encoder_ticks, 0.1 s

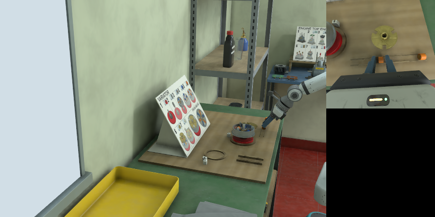R joints -11 -12 134 -2 23 3, 465 79 42, 57 10 -82, 17 -98 0, 27. Torso joints 239. Base. Camera -25 1949 799, 48 -81 -34, -86 -51 0
1917,1906,3577,2025,2309,2084,27,239,0,0,2048

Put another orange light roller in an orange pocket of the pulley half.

1919,1907,3576,2027,2308,2081,11,239,0,0,2048
